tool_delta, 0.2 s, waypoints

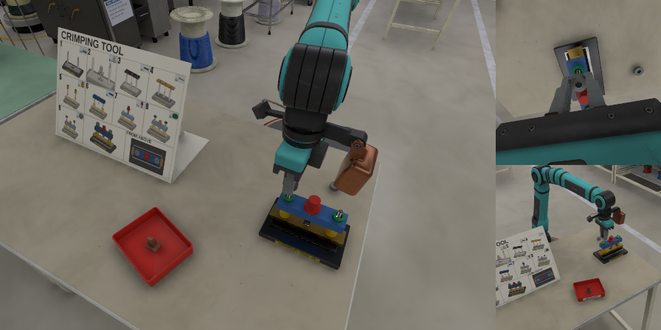R 96 417 348, 0 100 0, 45 0 89, 23. Base. Camera 564, 2 73 69, 100 -3 0

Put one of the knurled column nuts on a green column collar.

R500500508500500500477 B500500500
